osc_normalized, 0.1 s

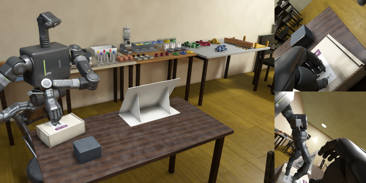R 311 -338 204, 12 81 -57, 8 57 82, 58, tips 15 10 124, 21 83 125, 4 84 125, -12 84 122, -27 86 109. L 316 -198 100, 2 0 -100, -96 27 -2, 18, tips 15 -31 124, 22 -64 125, 4 -63 125, -12 -63 122, -28 -65 110. Base. Camera 1541 -916 885, -57 72 -40, 78 63 3

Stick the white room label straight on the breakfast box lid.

[0.000, 0.003, 0.001, 0.000, 0.000, 0.000, -0.22, 0.000, 0.000, 0.000, 0.000, 0.000, 0.000, 0.000, 0.000, 0.000, 0.000, 0.000, 0.000, 0.000, 0.000, 0.000, 0.007, 0.041, -0.008, -0.010, 0.025, 0.003, 0.64, 0.000, 0.000, 0.000, 0.000, 0.000, 0.000, 0.000, 0.000, 0.000, 0.000, 0.000, 0.000, 0.000, 0.000, 0.000, 0.000, 0.000, 0.000]
